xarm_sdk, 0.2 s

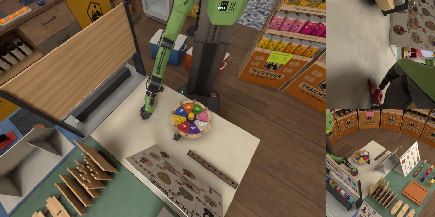R 543 -392 16, 30 -63 -71, 90 43 0, 23, tips 15 20 125, 15 74 126, 6 43 74, -10 40 66. Base. Camera 900 -141 849, -44 -14 -89, -18 98 -6
arm.set_servo_cartesian([542.6, -391.5, 16.0, -179.9, 44.6, 115.5])
arm.set_gripper_position(208)
arm.move_thumb(15.0, 20.2, 124.8)
arm.move_index(14.8, 73.9, 125.8)
arm.move_middle(6.3, 43.5, 74.0)
arm.move_ring(-10.0, 40.2, 65.9)
base.move(0.0, 0.0, 0.0)

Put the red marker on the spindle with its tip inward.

arm.set_servo_cartesian([543.7, -391.7, 23.6, -180.3, 41.2, 111.1])
arm.move_thumb(15.1, 20.1, 124.8)
arm.move_index(14.6, 73.4, 125.8)
arm.move_middle(6.2, 43.7, 74.3)
arm.move_ring(-10.0, 40.2, 66.1)
base.move(-0.1, 0.0, 0.0)
